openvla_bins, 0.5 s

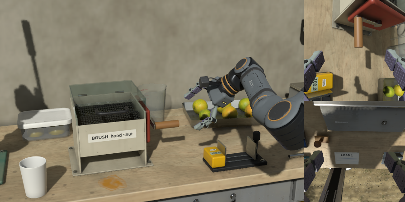R 796 -126 1599, 1 95 32, 97 -9 24, 106. L 122 37 1333, -68 53 51, -22 -80 55, 106. Camera 645, -1 -95 -32

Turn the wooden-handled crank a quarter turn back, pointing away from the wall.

128 128 128 128 128 128 255 129 128 127 128 128 128 254
